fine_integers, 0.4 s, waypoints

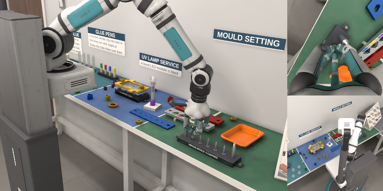R 403 -435 60, 8 12 -99, 96 -27 5, 2, tips 0 -9 145, 8 -3 145, 5 7 145, -6 7 145, -9 -3 145. Base. Camera -470 -1050 633, 64 67 -37, 72 -69 1
40282,-43542,6048,-24506,-18723,-2169,188,0,-911,14542,782,-260,14550,498,706,14509,-565,710,14530,-921,-270,14536,0,0,0

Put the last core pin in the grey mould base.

40159,-43406,5682,-24521,-18706,-2144,0,-100,-38,14054,-343,192,13760,-13,-118,13918,235,-491,13630,309,140,13730,0,-1,1
